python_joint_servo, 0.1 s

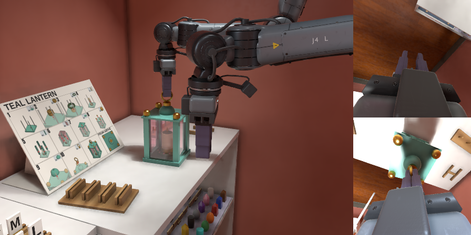R joints 12 -2 -16 81 12 -93 -30, 492 -139 247, 0 0 -100, 56 -83 0, 6. L joints -38 -5 4 125 27 -87 -21, 202 290 244, 0 0 -100, 22 -98 0, 24. Torso joints 786. Base. Camera -16 927 522, 39 -87 -30, -91 -40 0
right.servo_j([0.210, -0.043, -0.278, 1.419, 0.208, -1.632, -0.521])
right.gripper.move(0.006)
left.servo_j([-0.662, -0.089, 0.068, 2.184, 0.477, -1.513, -0.364])
left.gripper.move(0.024)
torso.move(0.786)
base.move(0.000, 0.000, 0.000)

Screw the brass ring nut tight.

right.servo_j([0.222, -0.049, -0.317, 1.398, 0.437, -1.628, -0.205])
right.gripper.move(0.000)
